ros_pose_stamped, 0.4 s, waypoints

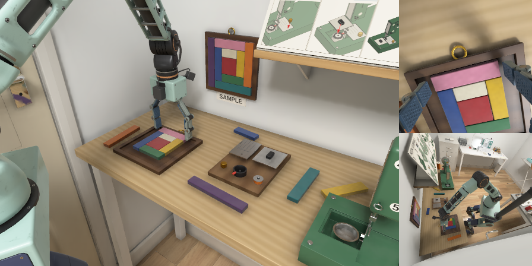R 447 341 789, 0 1 -100, 47 -88 0, 120. Base. Camera 202 -432 1248, 35 79 -51, 91 -42 -3
pose: {position: {x: 0.4474, y: 0.3409, z: 0.7888}, orientation: {x: -0.971, y: -0.240, z: -0.003, w: 0.003}}
gripper: {position: 0.1200}
base: {forward: 0.0000, left: 0.0000, turn_left: 0.000}

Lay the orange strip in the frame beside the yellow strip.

pose: {position: {x: 0.4345, y: 0.3478, z: 0.8287}, orientation: {x: -0.971, y: -0.240, z: -0.003, w: 0.003}}
base: {forward: 0.0001, left: -0.0001, turn_left: 0.000}
